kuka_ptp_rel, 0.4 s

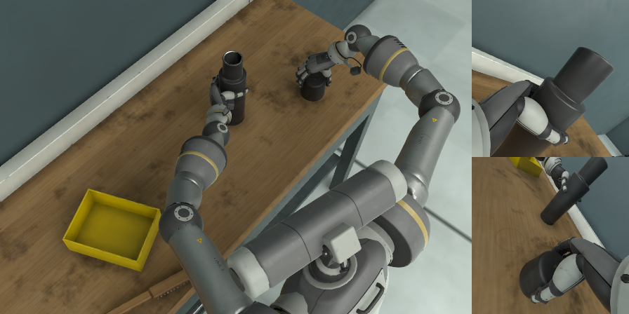R joints 103 85 -83 73 124 -65 -64, 588 -544 69, 0 0 -100, 74 67 0, 68, tips 13 -3 105, 18 77 105, 3 78 105, -11 74 102, -23 74 92. L joints 111 -12 -108 56 -20 -15 -158, 725 -341 146, -4 -98 -21, -100 4 0, 66, tips 13 0 105, 17 -81 106, 3 -76 106, -10 -78 102, -23 -81 90. Torso joints 163. Camera 120 377 1288, 33 -40 -85, -75 -66 2

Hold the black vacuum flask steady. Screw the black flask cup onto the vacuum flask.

R: PTP_REL {A1 3.15, A2 2.30, A3 5.15, A4 10.93, A5 -2.14, A6 -2.06, A7 6.17}
R: GRIP(53.5)
L: PTP_REL {A1 4.33, A2 2.61, A3 -1.68, A4 4.99, A5 2.45, A6 -0.97, A7 0.09}
L: GRIP(51.3)
